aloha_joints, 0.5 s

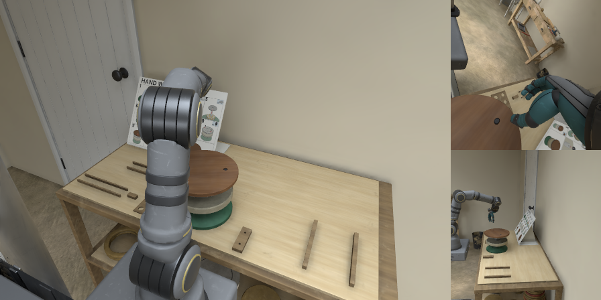R joints -1 10 21 98 30 77 -104, 374 207 248, 6 -5 -100, -45 89 -8, 42, tips 13 12 104, 20 67 105, 5 67 105. Torso joints 509. Base. Camera -190 -218 701, 77 33 -55, 41 -91 2
[-0.016, 0.172, 0.358, 1.705, 0.525, 1.340, -1.818, 0.52, 0.013, 0.012, 0.104, 0.020, 0.067, 0.105, 0.005, 0.067, 0.105, 0.509, 0.000, 0.000, 0.000]

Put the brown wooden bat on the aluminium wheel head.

[0.057, -0.176, 0.291, 1.929, 0.610, 1.517, -1.898, 1.00, 0.013, -0.011, 0.103, 0.020, 0.089, 0.105, 0.005, 0.090, 0.105, 0.509, 0.000, 0.000, 0.000]
